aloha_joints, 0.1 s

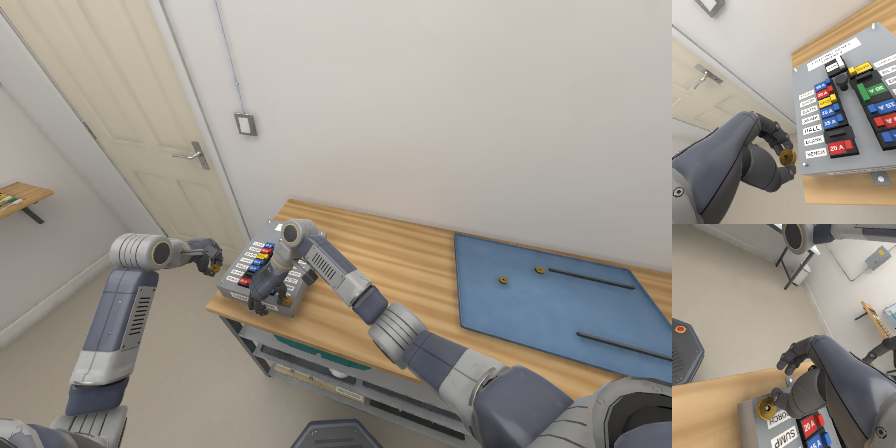R joints -23 49 -23 55 54 -92 -73, 426 156 85, -1 0 -100, -49 87 0, 27, tips 16 29 123, 24 71 125, 6 71 125, -10 40 66, -21 39 60. L joints 63 40 -56 101 34 -83 6, 515 326 143, 0 0 -100, -100 1 0, 17, tips 14 -31 124, 24 -63 125, 6 -63 125, -10 -43 56, -22 -42 51. Torso joints 655. Base. Head -3 43. Camera 115 -2 672, 73 -4 -68, -5 -100 0
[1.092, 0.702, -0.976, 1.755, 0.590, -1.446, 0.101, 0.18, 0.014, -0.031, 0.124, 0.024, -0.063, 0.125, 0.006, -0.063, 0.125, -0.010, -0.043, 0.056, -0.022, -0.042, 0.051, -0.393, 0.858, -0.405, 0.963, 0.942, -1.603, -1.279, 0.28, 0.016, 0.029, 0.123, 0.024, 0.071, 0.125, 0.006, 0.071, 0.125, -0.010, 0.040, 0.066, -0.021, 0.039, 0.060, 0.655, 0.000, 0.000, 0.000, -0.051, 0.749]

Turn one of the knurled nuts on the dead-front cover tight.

[1.091, 0.702, -0.976, 1.760, 0.588, -1.449, 0.104, 0.02, 0.015, -0.042, 0.121, 0.023, -0.056, 0.123, 0.006, -0.058, 0.123, -0.010, -0.042, 0.056, -0.022, -0.042, 0.051, -0.376, 0.872, -0.399, 0.935, 0.945, -1.609, -1.313, 0.35, 0.010, 0.023, 0.123, 0.024, 0.072, 0.125, 0.006, 0.072, 0.125, -0.010, 0.040, 0.066, -0.021, 0.039, 0.060, 0.655, 0.000, 0.000, 0.000, -0.051, 0.749]
